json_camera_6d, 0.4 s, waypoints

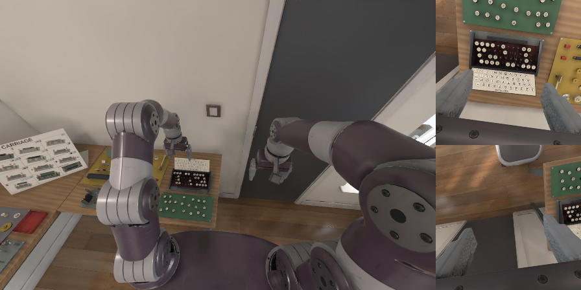R 172 114 553, 0 67 74, -100 -7 6, 94. L -191 56 777, 0 68 74, -99 -12 11, 94. Base. Camera 928, 0 -67 -74
{"right": {"position": [0.172, 0.114, 0.553], "rotation": [-0.088, 0.737, -0.670, -0.996, -0.065, 0.059], "gripper": 0.094}, "left": {"position": [-0.191, 0.056, 0.777], "rotation": [-0.158, 0.727, -0.668, -0.987, -0.116, 0.108], "gripper": 0.094}, "base": [0.000, 0.000, 0.000]}

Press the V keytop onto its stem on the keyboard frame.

{"right": {"position": [0.172, 0.114, 0.553], "rotation": [-0.088, 0.736, -0.671, -0.996, -0.065, 0.060], "gripper": 0.094}, "left": {"position": [-0.205, 0.096, 0.832], "rotation": [-0.243, 0.716, -0.654, -0.970, -0.178, 0.165], "gripper": 0.094}, "base": [0.000, 0.000, 0.000]}
